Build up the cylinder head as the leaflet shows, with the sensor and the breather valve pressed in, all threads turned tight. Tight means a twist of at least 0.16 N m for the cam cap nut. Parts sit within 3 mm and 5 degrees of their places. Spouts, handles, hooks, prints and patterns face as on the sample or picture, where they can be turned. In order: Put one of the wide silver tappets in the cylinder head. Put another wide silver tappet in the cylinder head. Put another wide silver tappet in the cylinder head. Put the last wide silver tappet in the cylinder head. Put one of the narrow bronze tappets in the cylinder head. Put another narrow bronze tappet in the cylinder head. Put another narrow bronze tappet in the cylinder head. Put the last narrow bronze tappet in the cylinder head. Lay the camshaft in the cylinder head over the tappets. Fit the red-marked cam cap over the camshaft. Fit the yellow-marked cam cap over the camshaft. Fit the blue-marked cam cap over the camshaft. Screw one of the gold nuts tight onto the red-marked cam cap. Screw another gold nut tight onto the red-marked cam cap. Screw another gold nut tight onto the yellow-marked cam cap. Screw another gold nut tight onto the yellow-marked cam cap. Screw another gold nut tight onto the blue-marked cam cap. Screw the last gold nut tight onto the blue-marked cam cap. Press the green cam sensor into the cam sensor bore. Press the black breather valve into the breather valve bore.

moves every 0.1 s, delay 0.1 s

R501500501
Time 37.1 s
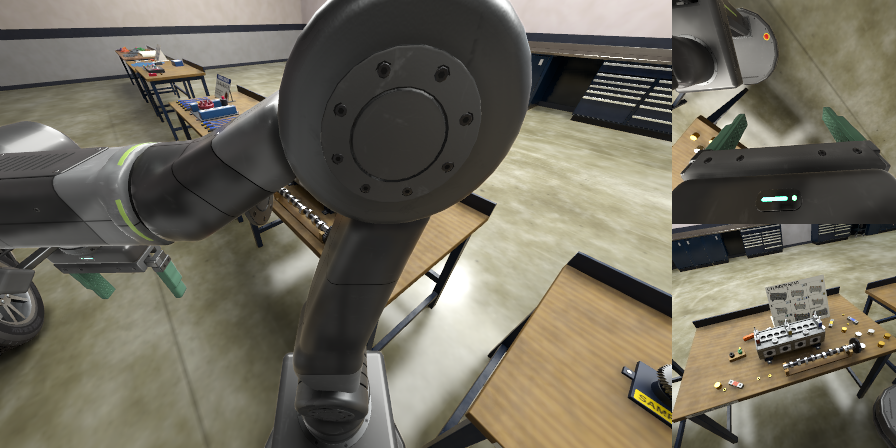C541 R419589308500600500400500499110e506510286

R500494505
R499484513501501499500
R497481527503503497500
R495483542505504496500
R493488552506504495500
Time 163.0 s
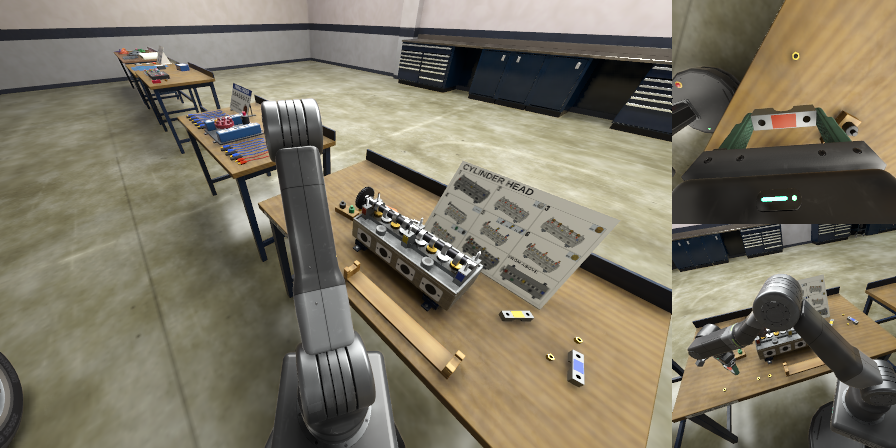C541 R480639440500600500525500597085e483537356

R537463496500517500500
R541467496500517500500
R544471496500517500500
R547476496500516500500
R549481496500515500500
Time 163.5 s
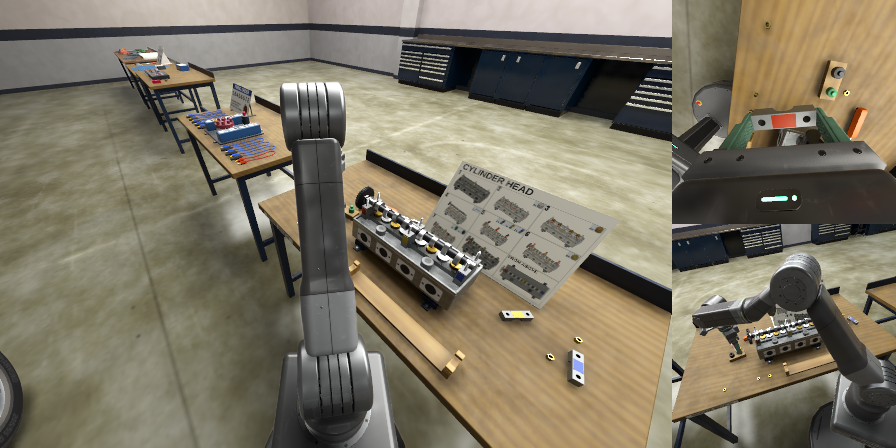C541 R502621438499600501555500584085e494531350

R550487496500515500500
R550493495500514499500
R550502495500512499500
R545510496500510500500
R530517497500507500500
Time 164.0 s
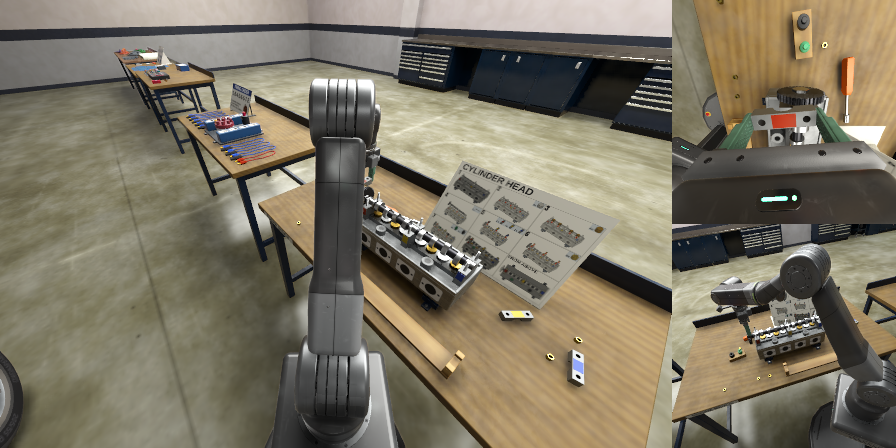C541 R529618436499600500575500567085e505531351

R514519498500504499500
R504512498500502499500
R500503499
hold
hold
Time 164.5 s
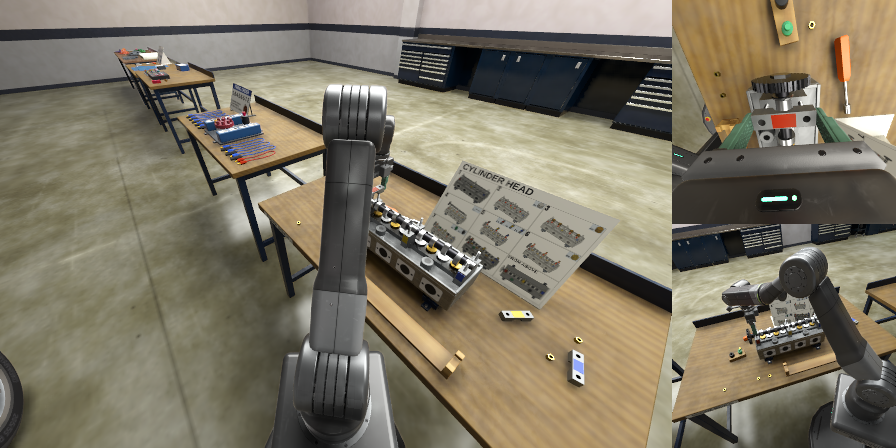C541 R535625435500600500578500562085e507533353

hold
hold
R499499499
R498499499
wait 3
R500499499
R500500499
R501502499
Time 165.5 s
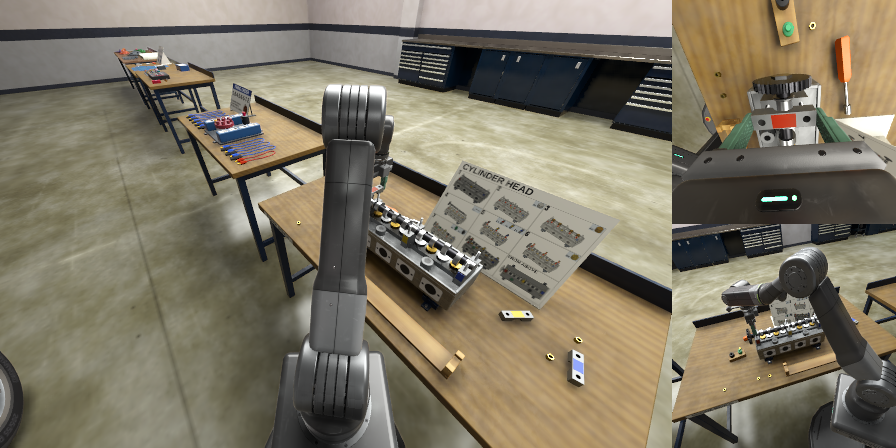C541 R535625435500600500578500562085e507533353

R500503498
R500504499
R499504499
R500505499
R500504499
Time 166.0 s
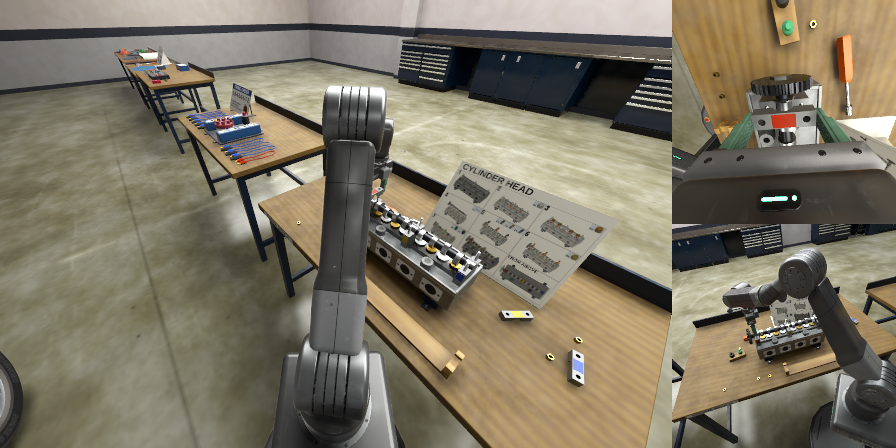C541 R535628435500600500578500562085e507534353

R500504499
R499504499
R499505499
R499505499
R500504499
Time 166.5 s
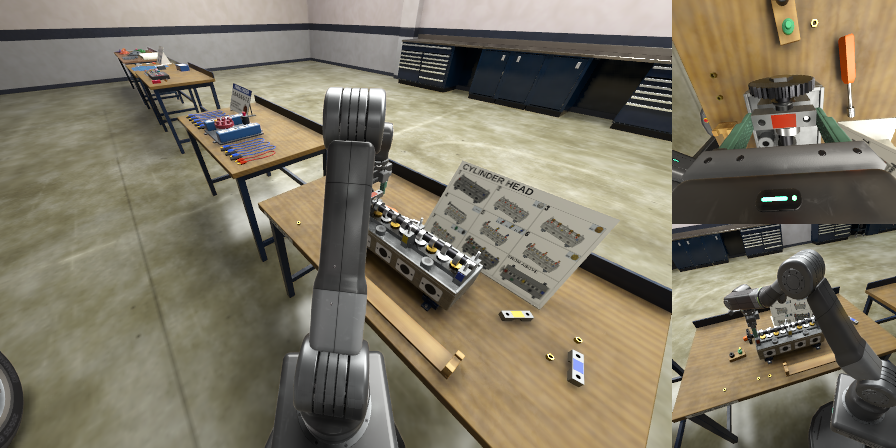C541 R535631435500600500578500562085e507534354

R500504499
R500504499
R499504499
R499504499
R500504499
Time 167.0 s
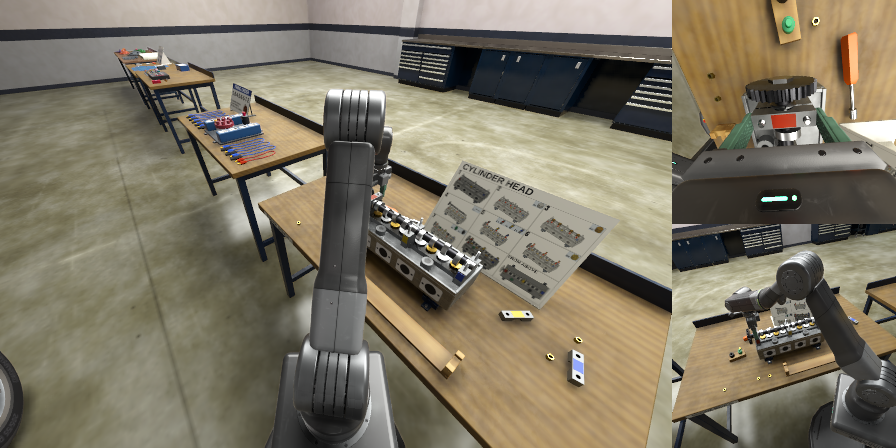C541 R535633435500600500578500562085e507535355

R500503499
hold
hold
hold
R499501499500500500512
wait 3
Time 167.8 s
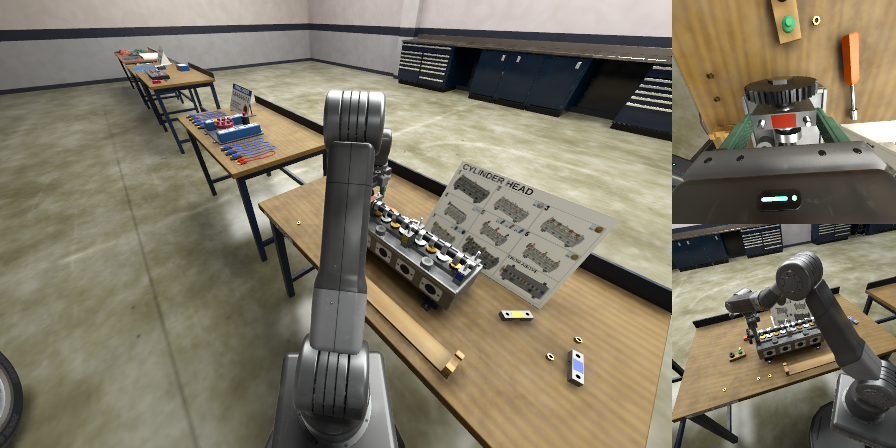C541 R535634435500600500578500562085e507536356

hold
R500499499
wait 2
R501487498
R504474495500501500500
R516469484500502500500
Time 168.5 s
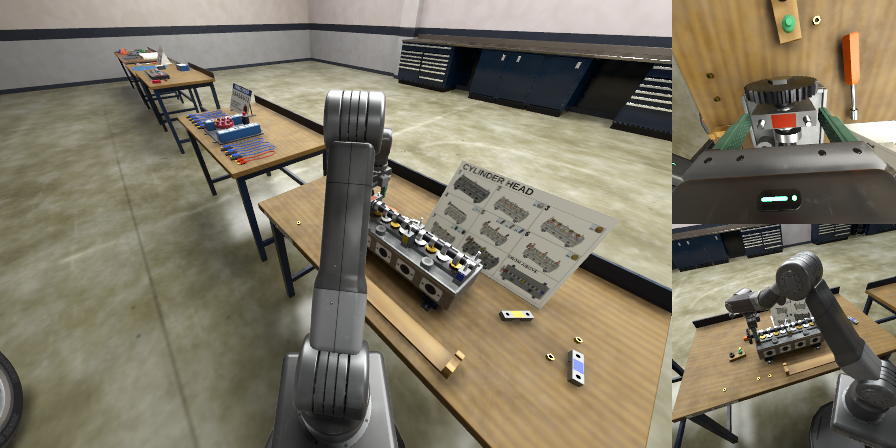C541 R535631435500600500578500562097e508534353

R528472474500503500500
R535478468500504500500
R537483465500505500500
R538487464500506500500
R539490464500506500500
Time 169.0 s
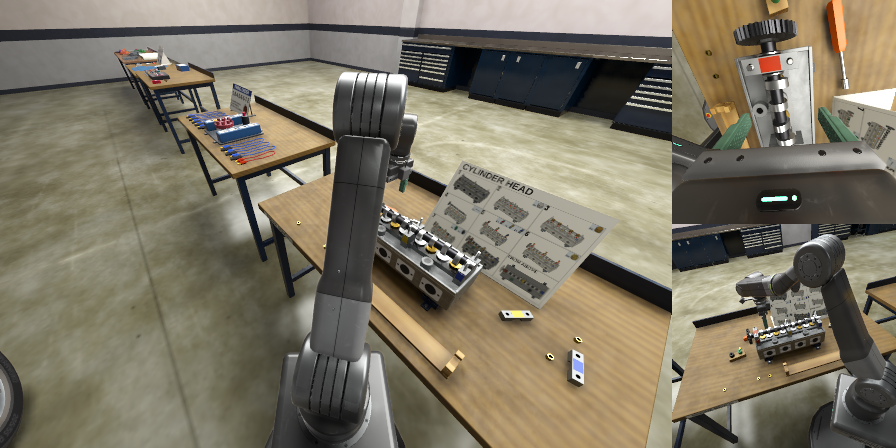C541 R552619419500600500583500556097e514526340

R539491465499506500500
R539492465499506500511
R539494464500506499500
R539495463500507499500
R539496464500507500500
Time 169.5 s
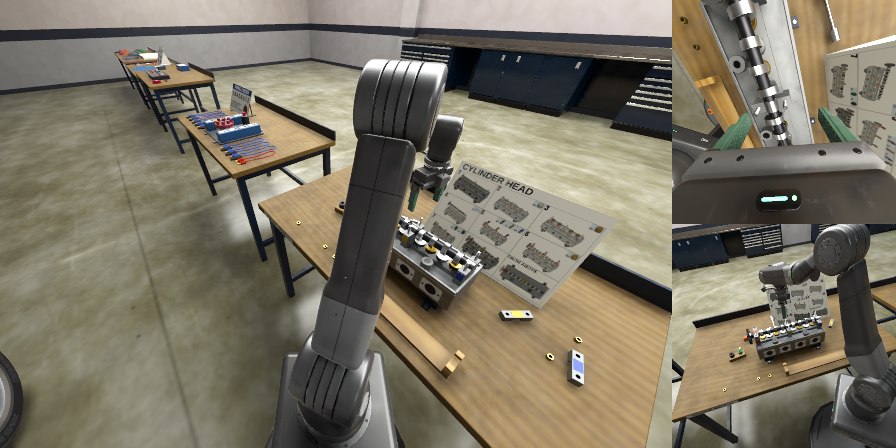C541 R574615400500600501589500546108e522522331

R539498464500507500500
R539500464500507499500
R538502464499507499500
R538503464499507500500
R539505464500508500500
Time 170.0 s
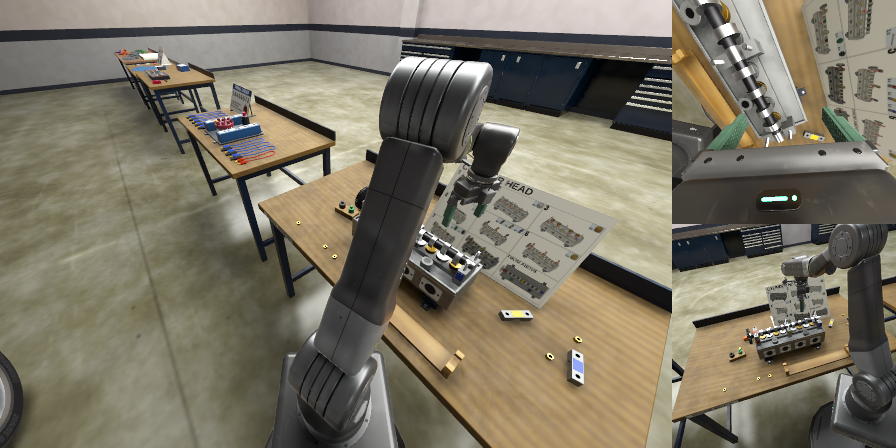C541 R596615380499600500594501533108e531522325

R539507464500508499500
R538509464500507499500
R537511465500507500500
R537514466499507500500
R535519467499506499500
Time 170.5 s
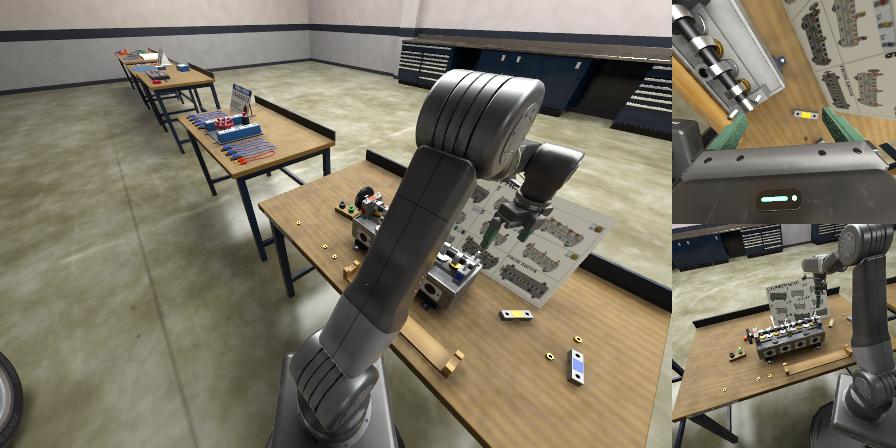C541 R617620361499600501598501519108e543526321

R533525469500506499500
R529532473500506499500
R525539477500506500500
R518544482500506500500
R513548487500505499500
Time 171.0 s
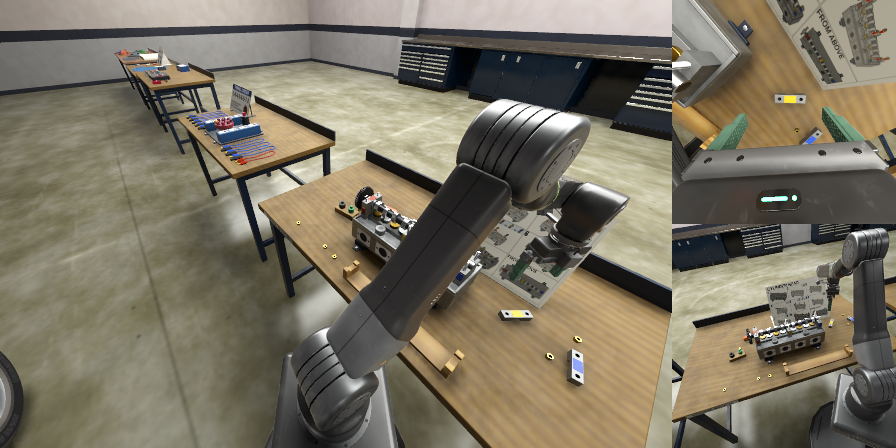C541 R634638345499600500600501508108e558535320

R507549492500504499500
R503548496500504499500
R500539498500503500500
R499527499500502500500
R499513500
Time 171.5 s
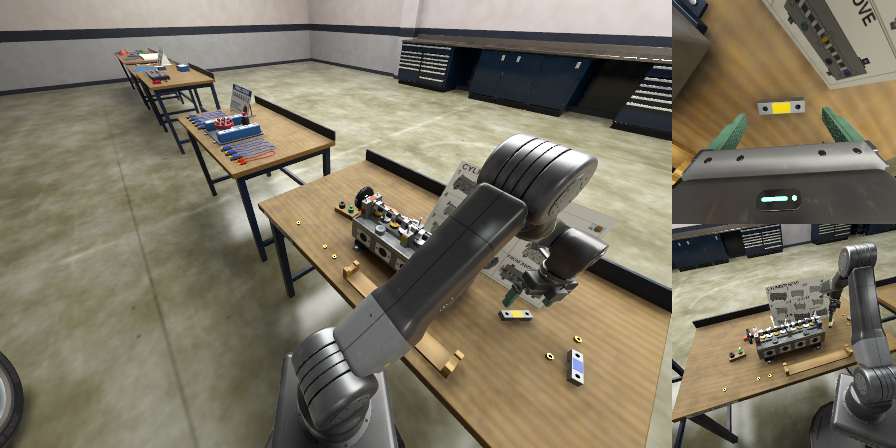C541 R637663342499600500600501500108e568545324

R499504500
hold
hold
R497509497500501500500
R494519494
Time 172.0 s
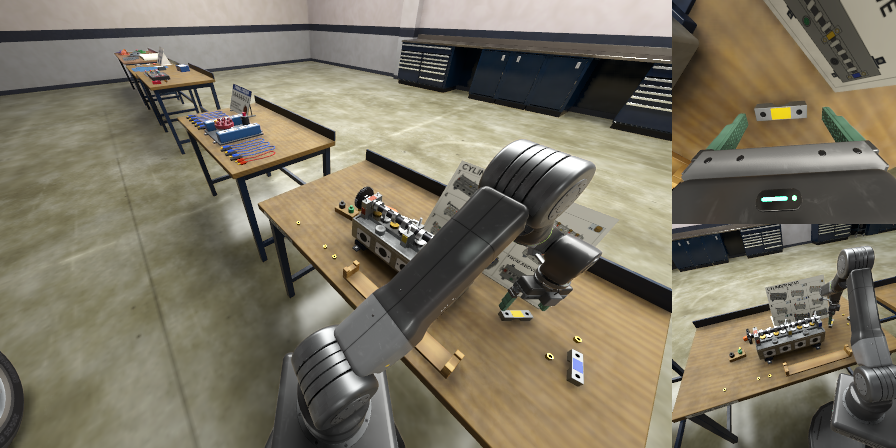C541 R637666342500600500600500500108e569547325

R495521495
R498517498
R499510500
hold
hold
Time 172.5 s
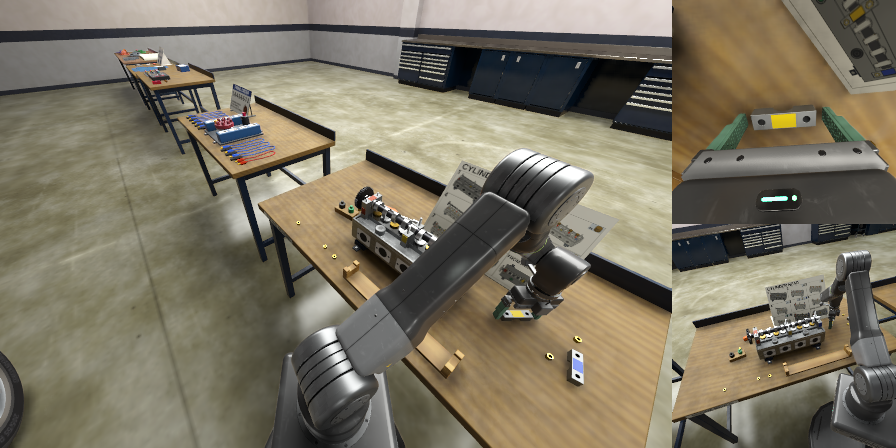C541 R635675341499600500600501499108e572550326

R499499499500500499460
R499499499500500499460
R499499500500500500460
R499499500500500500460
R499499500500500500490
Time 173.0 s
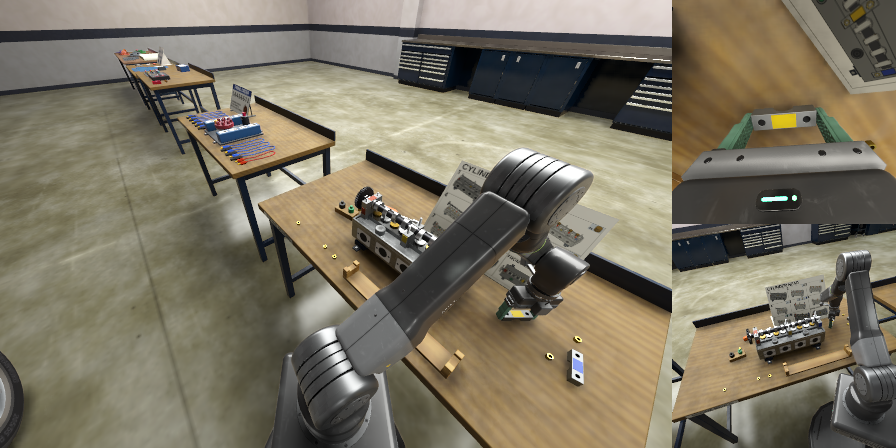C541 R636675341500600500600500499085e572550326

R499499500500500500490
R499499500500500500490
hold
hold
R500499499
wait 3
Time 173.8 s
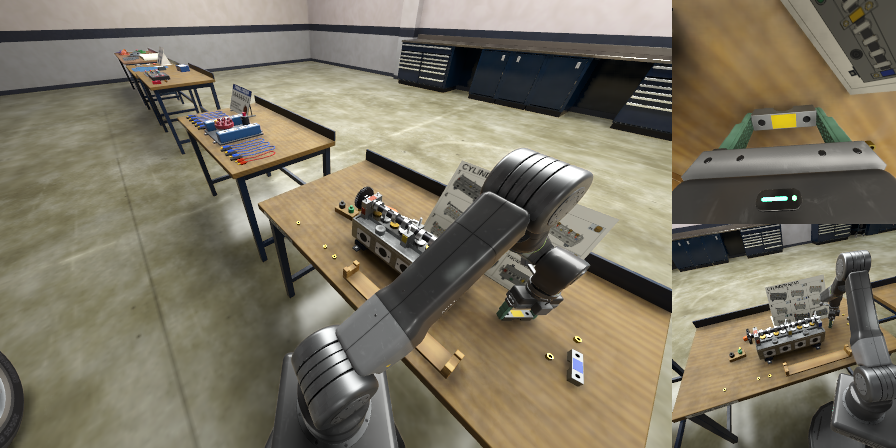C541 R636675341500600500600500499085e572550326

R499486500500499500500
R499471500500498500500
R499456500500496500500
R498448500500495500500
R497444501500494500500
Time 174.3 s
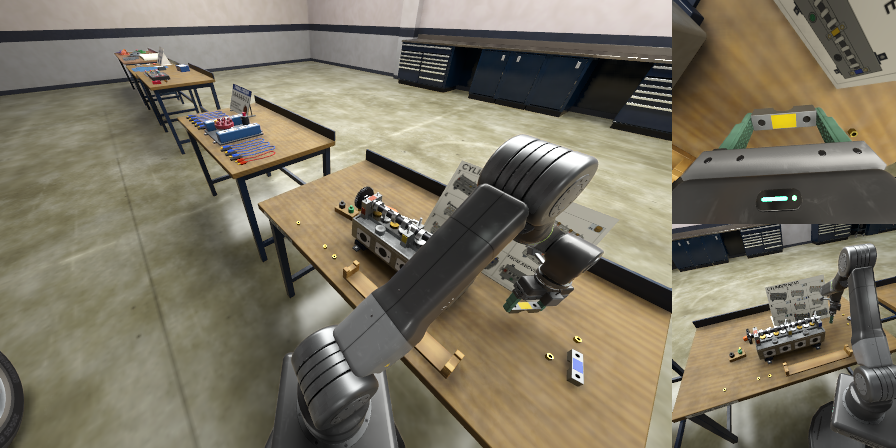C541 R635657341500600500600500504085e564541322

R494445503500492500500
R488448508500492500500
R482451513500492500500
R474456519500491500500
R468463524500490501500
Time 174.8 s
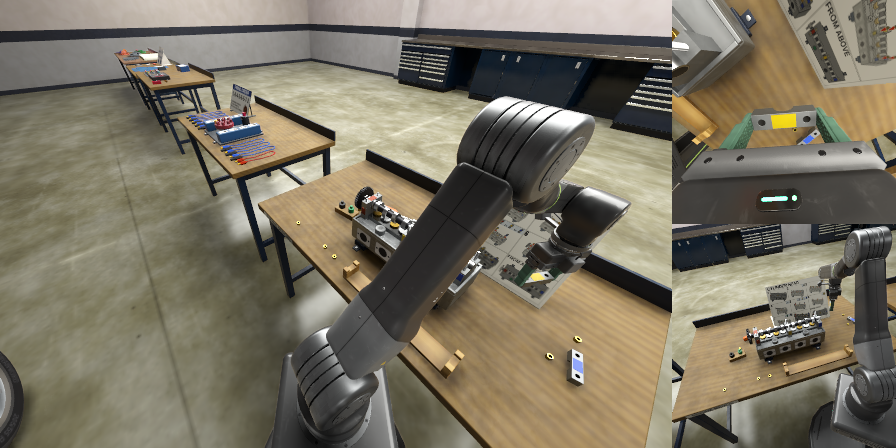C541 R628630347501600500598499520085e549529319

R462473529500490501500
R459481531500490500500
R457487532500490500500
R457492533500490500500
R457494533500490500500
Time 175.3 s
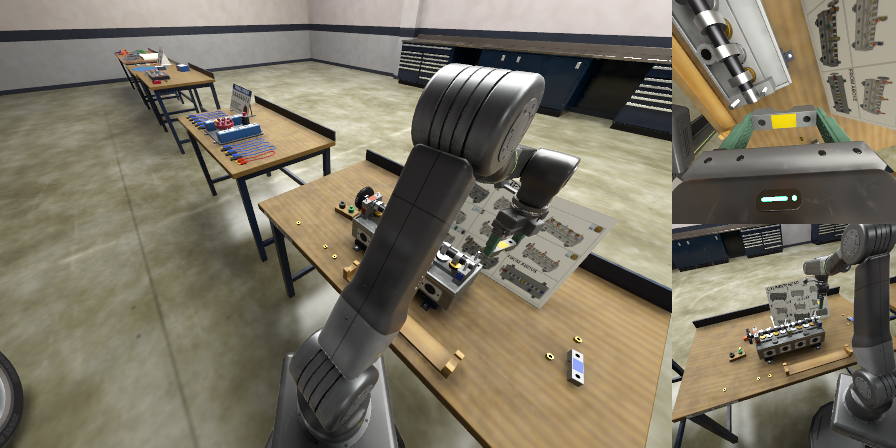C541 R606620365501600500592500539085e534522321

R456494533500490501500
R456494533501491501500
R456495533501491500500
R456495533500492500500
R456498533500493501500
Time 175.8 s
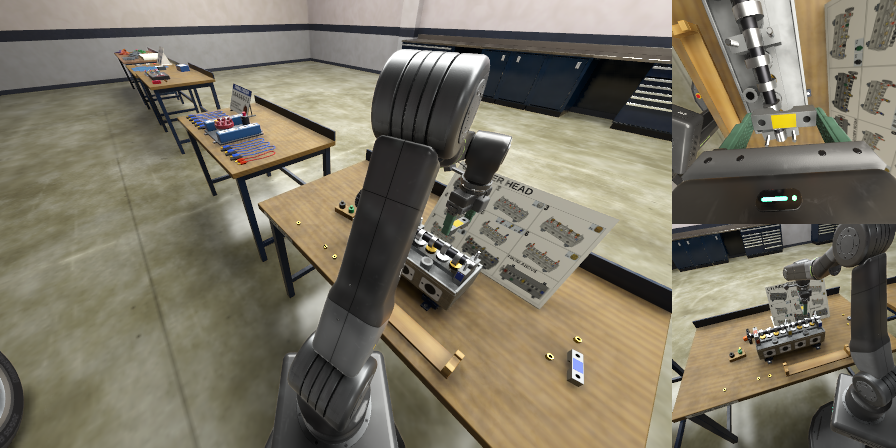C541 R582617384500600499584500554085e523519324

R457503532501493501500
R460508529501494500500
R472515520500496500500
R485518510500498500500
R494512504
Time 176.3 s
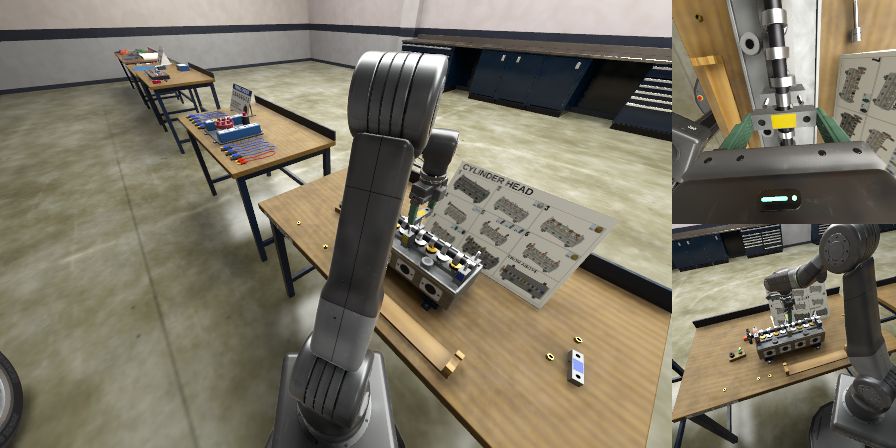C541 R565623397500600500578500562085e517521331

hold
hold
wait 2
R500500498
R500501498500499500500
R500502498
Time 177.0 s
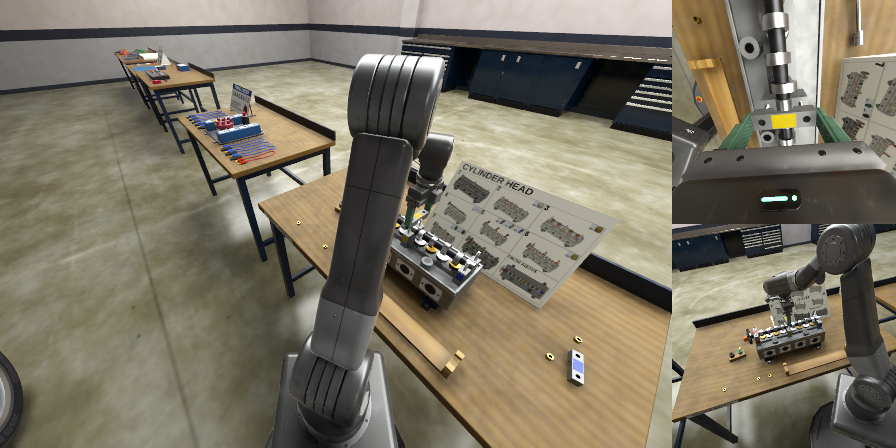C541 R565625397500600500578500562085e518521331

R500503499
R499504499
R499505499
R499505499
R499504499
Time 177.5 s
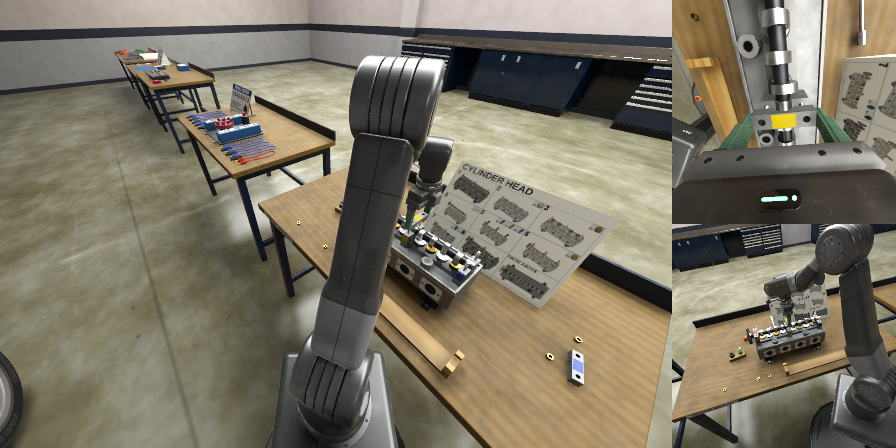C541 R565628397500600500578500563085e518522333

R499504499
R499504499
R499504499
R500504499
R500504499
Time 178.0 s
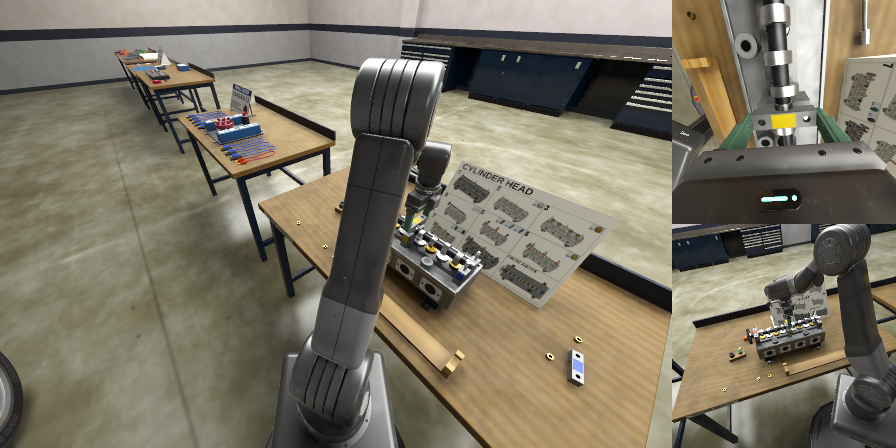C541 R565630397500600500578500563085e519523334

R499505499
R499504499
R499504499
R499504498
R499504498
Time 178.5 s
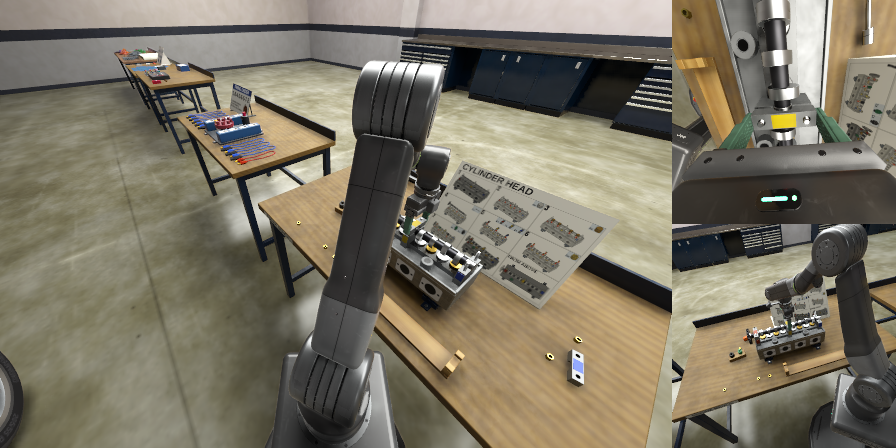C541 R565633397500600500578500563085e519524335

R499502499
hold
hold
R499499499
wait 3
R500499499500500500512
hold
hold
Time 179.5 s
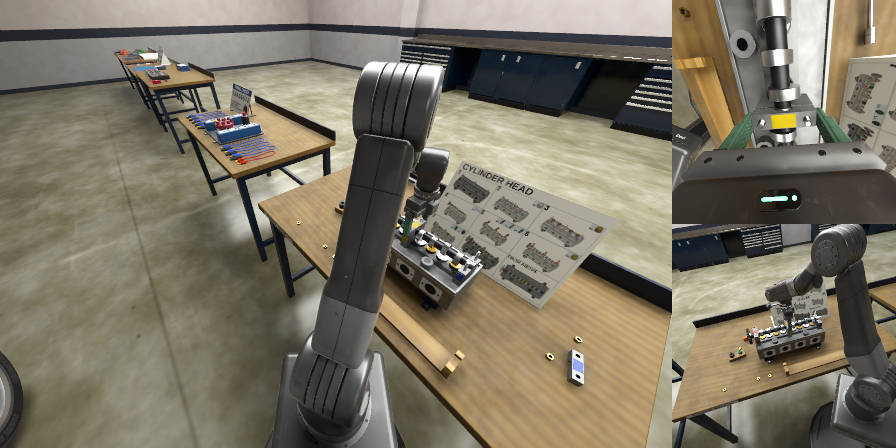C541 R565634397500600500578500563085e519524335

hold
hold
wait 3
R500488498
R504477495
R518474486500499500500
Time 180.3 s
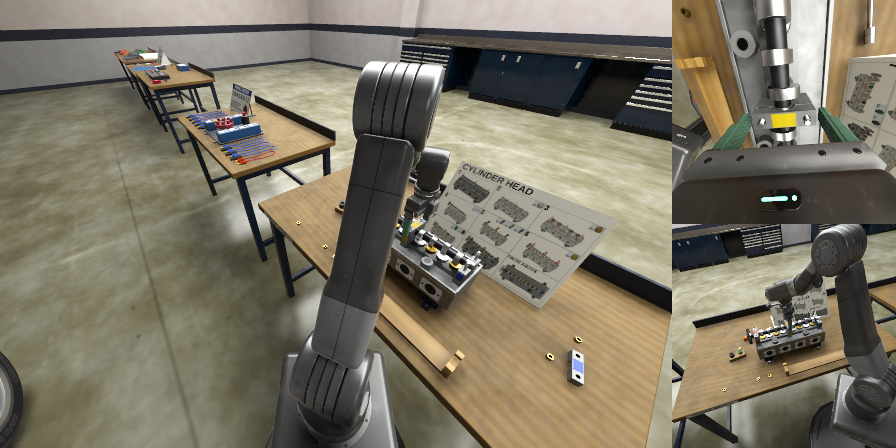C541 R566631397500600500578500563097e519522332

R533478477
R541485472500498500500
R543492470500498500500
R543496470500498500500
R543499470500497500511
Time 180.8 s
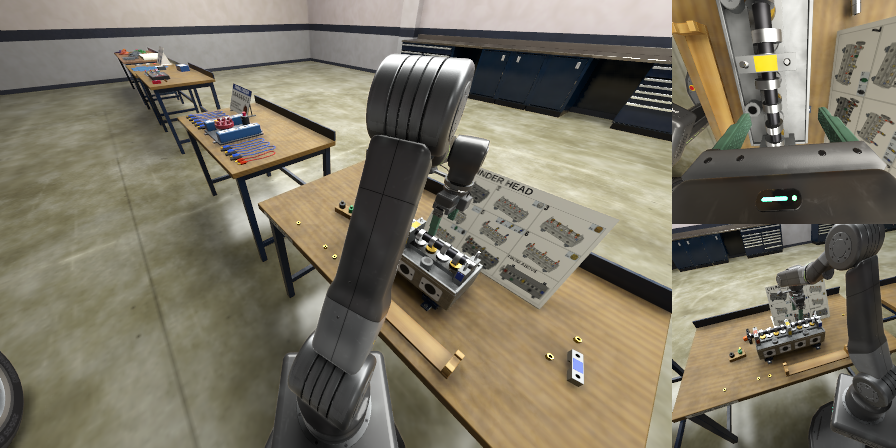C541 R585622384500600500576500565097e527521326

R543500469500497499500
R542501468500498499500
R540504467500498500500
R539505466500497500500
R538507465500497499500
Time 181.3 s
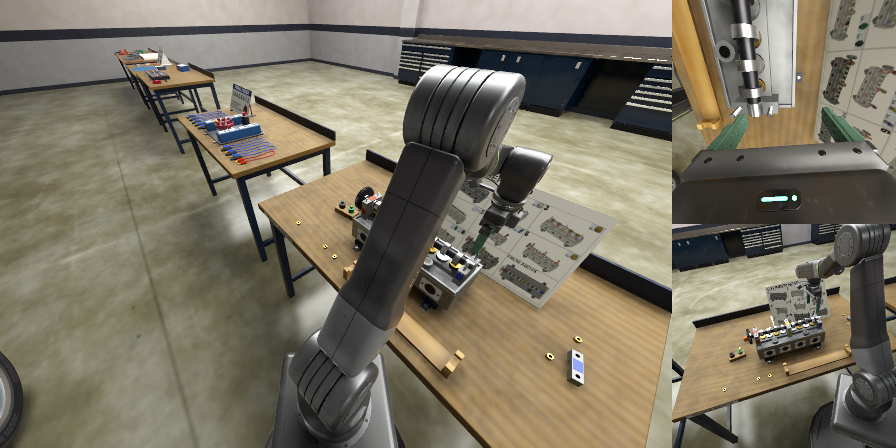C541 R609624366499600500573500569108e539525322

R537509464500497499500
R535511462499497499500
R533512461499497499500
R531514461500497500500
R530516461500497500500
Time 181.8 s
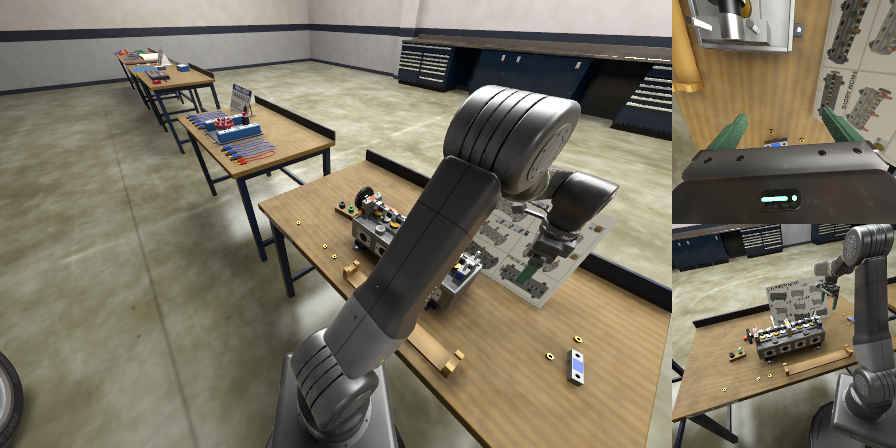C541 R629630345500600500568500573108e552530317

R529517460500497499500
R527518459500497499500
R526520460
R525523461500498500500
R524527463500497500500
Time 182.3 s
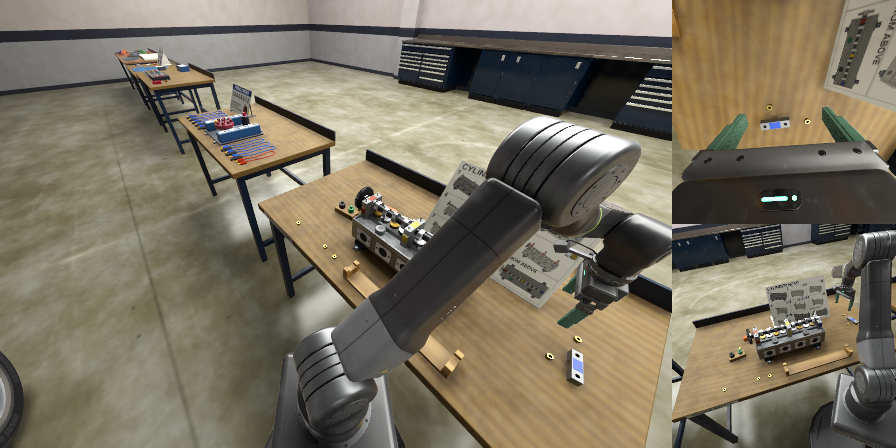C541 R644641323500600501565500576108e566537310

R522531466499498499500
R519536471499498499500
R514539478
R509534487500499499500
R503525494
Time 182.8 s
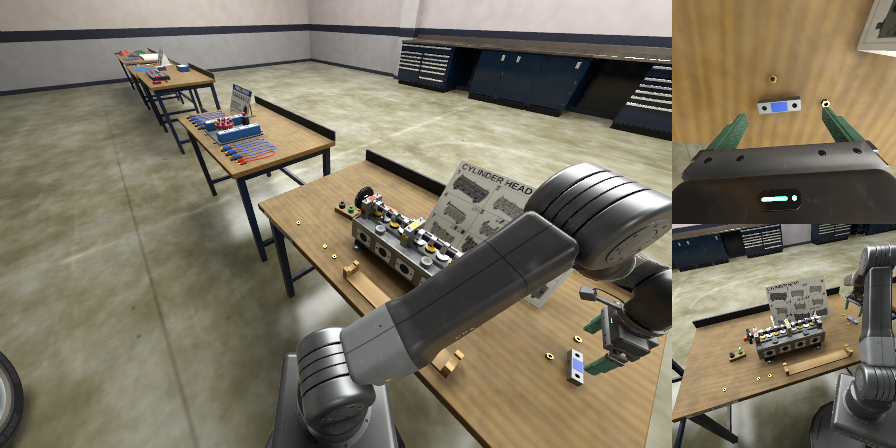C541 R655660307499600500561500579108e579550306

R500513498
hold
hold
hold
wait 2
R499499501
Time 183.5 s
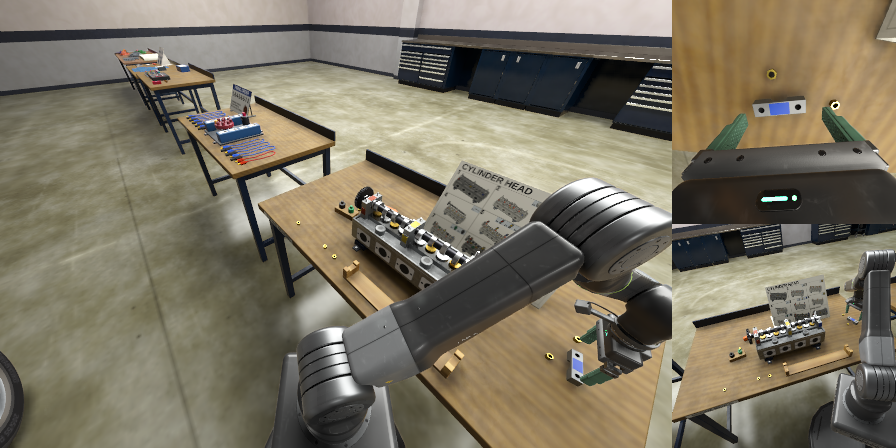C541 R655665307500600500561500579108e580551306

hold
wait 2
R496510498
R494520496500499500500
R496522497
R498517499
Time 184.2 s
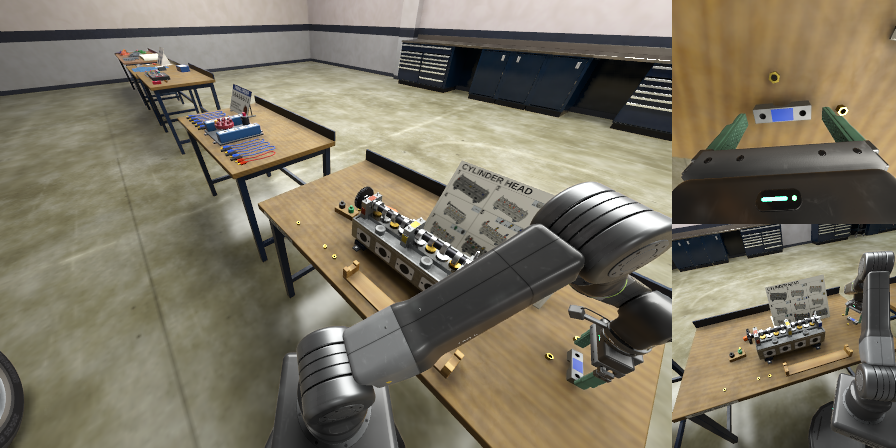C541 R654672306500600500560500580108e582554306

R499510500
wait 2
R499499500500500500460
R499499500500500500460
R499499500500500500460
hold
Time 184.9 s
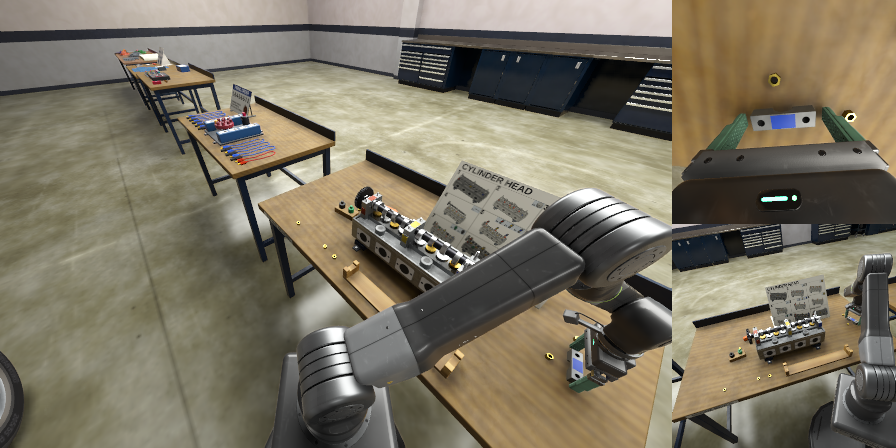C541 R654675306500600500560500580108e583555306

R499499500500500500460
R499499500500500500490
R499499500500500500490
R499499500500500500490
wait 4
R497488503500501500500
R493476506
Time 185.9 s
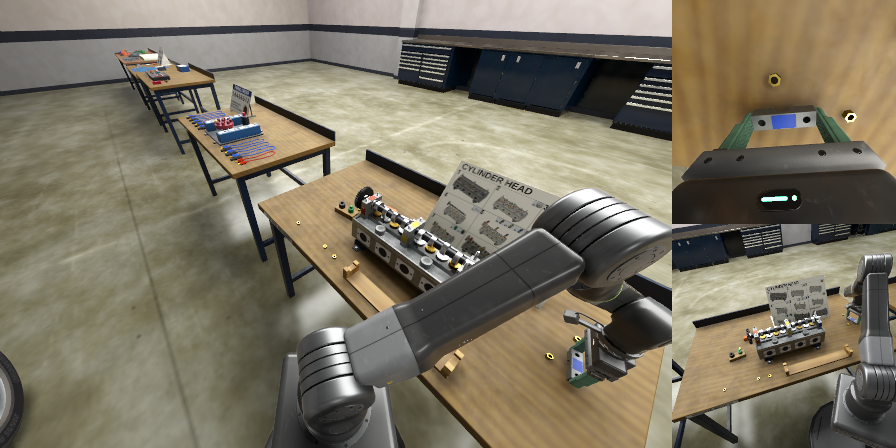C541 R653673306500600500561500579085e582554306

R484467513500501500500
R477464520500503500500
R472464525500504500500
R469467527500503500500
R468470528500503500500
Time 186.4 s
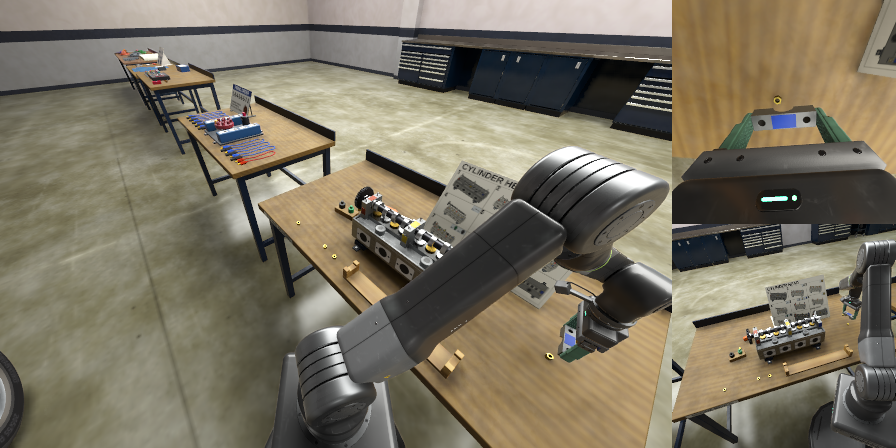C541 R641654317500600500565500576085e568539310

R467471528500504501500
R467472528500505501500
R467472529500505500500
R467472529500504500500
R467472529501504500500
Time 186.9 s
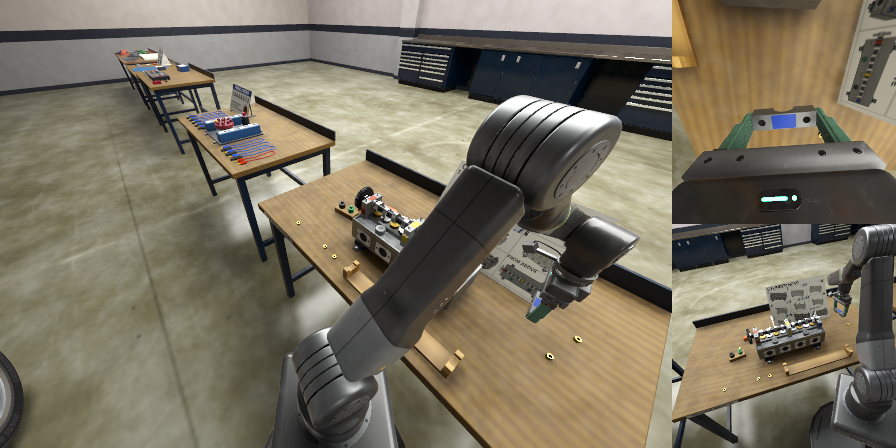C541 R624639333500600499571500571085e550527314

R467473529501504501500
R466473529500504501500
R466474529500504500500
R466475529500504500500
R466479530500503501500
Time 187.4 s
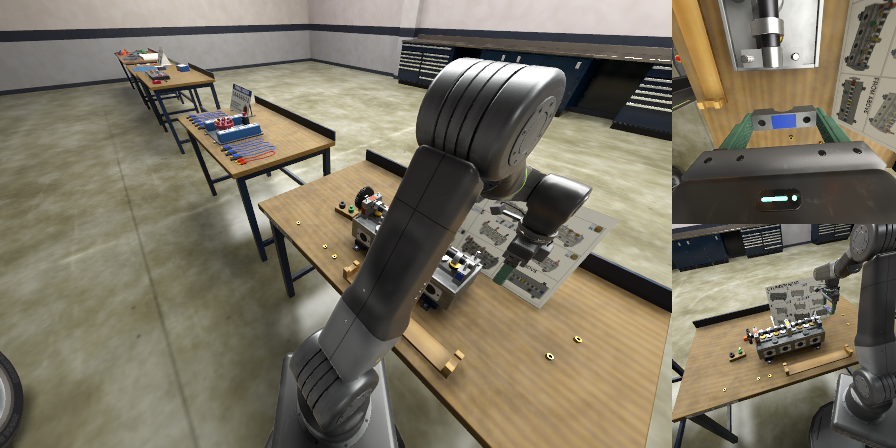C541 R606625350500600500576500565085e533520315

R467486529501502501500
R475499521501502500500
R486509511
R494509504
R498503501
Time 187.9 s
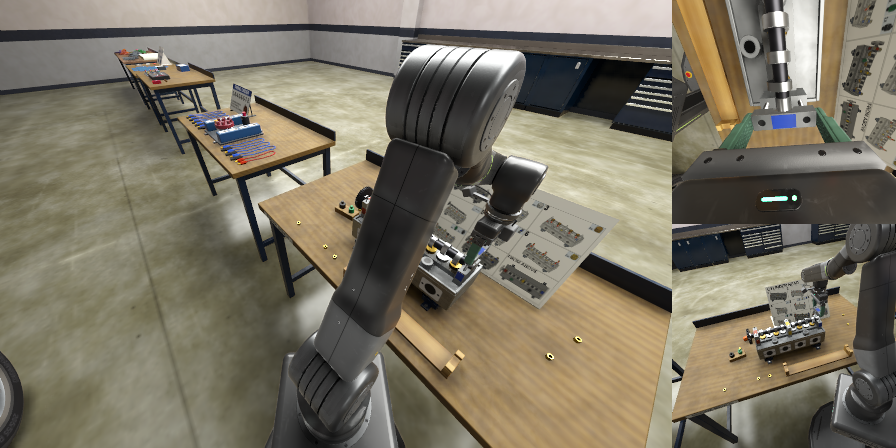C541 R595624360500600500578500562085e528518316

hold
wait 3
R499499498
hold
hold
hold
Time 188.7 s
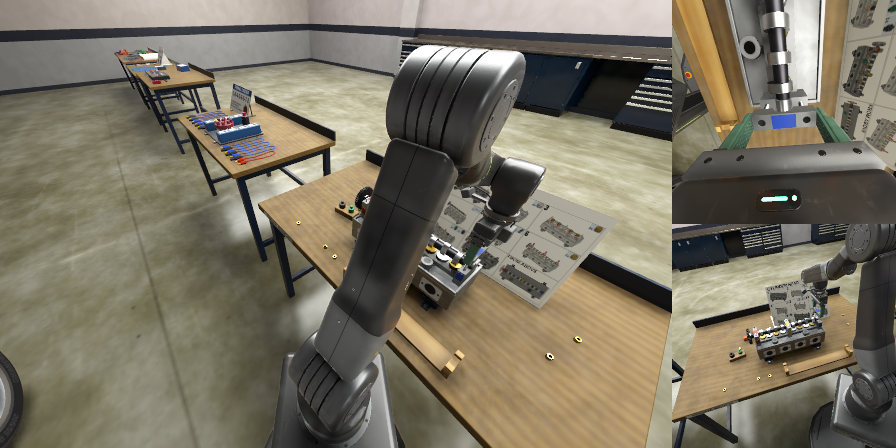C541 R595625360500600500578500563085e528518316

hold
R499500499
R499502499
R499504499
R499504500
R499504500
R499505500
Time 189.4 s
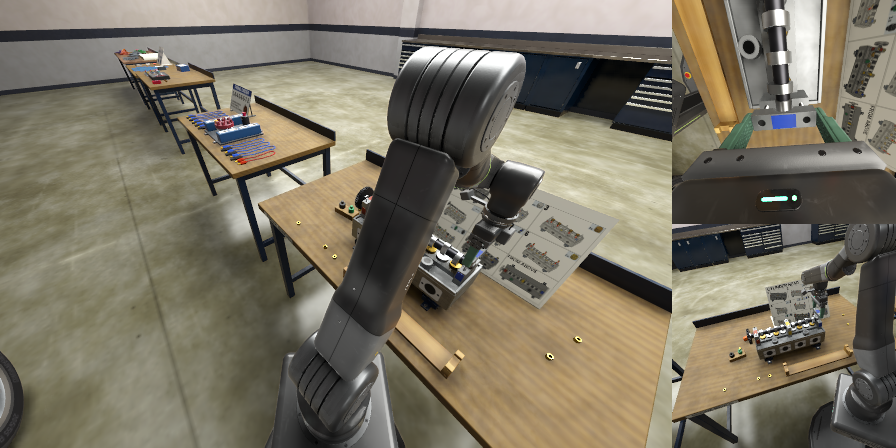C541 R595627359500600500578500563085e529519317

R499504500
R499504499
R499504499
R499505499
R499505499
